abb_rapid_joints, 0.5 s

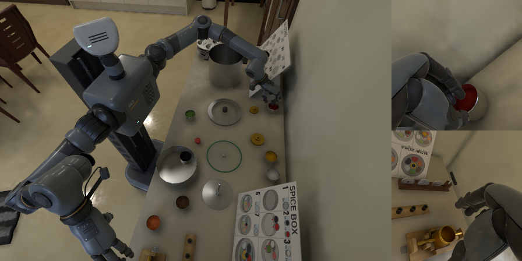R joints -33 75 70 134 78 -103 50, 354 -487 308, 0 0 -100, 83 -55 0, 96, tips 17 -13 122, 29 106 123, 6 107 125, -18 107 121. L joints 72 83 -81 83 -102 38 -146, 663 362 73, 9 1 -100, -99 -12 -9, 18, tips 17 -30 124, 25 -64 125, 6 -64 124, -13 -40 66. Torso joints 561. Base. Camera 596 -439 898, -24 49 -84, 92 38 -5
T_ROB_R: MoveAbsJ [-32.8,74.9,70.3,134.2,77.9,-103.3,49.6], vmax, fine, tool0;
T_ROB_R: g_MoveTo 96.0;
T_ROB_R: Set_thumb [16.9,-12.7,121.9];
T_ROB_R: Set_index [29.1,106.0,123.5];
T_ROB_R: Set_middle [5.6,107.0,124.6];
T_ROB_R: Set_ring [-18.0,106.8,121.1];
T_ROB_L: MoveAbsJ [71.9,83.1,-81.3,83.2,-101.7,38.4,-146.4], vmax, fine, tool0;
T_ROB_L: g_MoveTo 17.5;
T_ROB_L: Set_thumb [16.9,-29.8,123.8];
T_ROB_L: Set_index [25.0,-63.6,124.7];
T_ROB_L: Set_middle [5.6,-64.0,124.5];
T_ROB_L: Set_ring [-13.1,-40.5,66.5];
Set_torso [560.6];
Set_base [0.0,0.0,0.0];

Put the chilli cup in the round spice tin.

T_ROB_R: Set_thumb [16.8,-12.7,121.9];
T_ROB_L: MoveAbsJ [70.3,81.2,-81.8,81.6,-103.2,36.3,-145.5], vmax, fine, tool0;
T_ROB_L: Set_thumb [17.1,-30.7,123.4];
T_ROB_L: Set_index [24.6,-63.0,124.3];
T_ROB_L: Set_middle [5.6,-64.1,124.5];
T_ROB_L: Set_ring [-13.2,-40.5,66.6];
